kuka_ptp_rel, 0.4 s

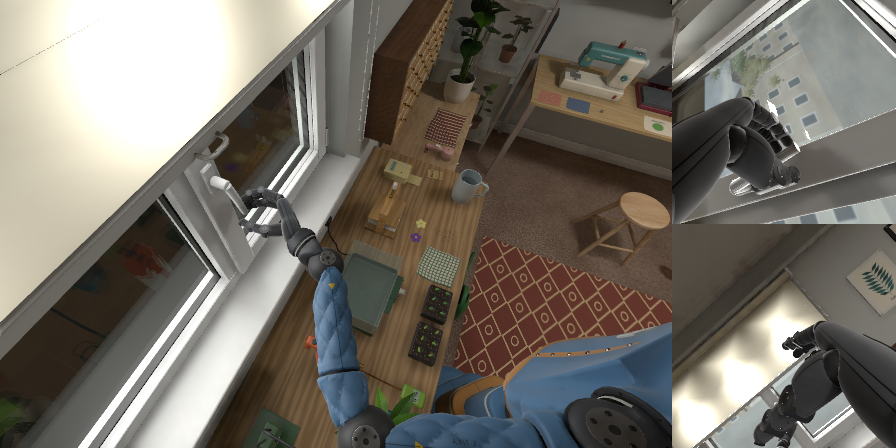R joints 87 41 -27 112 -92 48 -87, 386 -105 1860, -13 99 0, 94 12 31, 96, tips 17 -13 122, 29 106 124, 6 107 125, -18 107 121. L joints 60 70 -59 86 -16 -39 16, 632 620 1484, 47 88 -6, -87 45 -21, 27, tips 17 -24 124, 25 -67 124, 6 -68 124, -14 -68 121. Torso joints 703. Camera 182 591 2075, 51 -21 -84, -35 -94 2

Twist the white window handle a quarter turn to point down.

R: PTP_REL {A1 0.04, A2 0.20, A3 0.13, A4 0.32, A5 0.00, A6 0.05, A7 0.29}
L: PTP_REL {A1 2.84, A2 3.59, A3 -3.32, A4 1.78, A5 7.23, A6 -0.13, A7 -14.15}
L: GRIP(13.6)
L: SET_index({index_x 0.0, index_y -2.9, index_z 0.3})
L: SET_ring({ring_x 0.0, ring_y -1.0, ring_z 0.2})
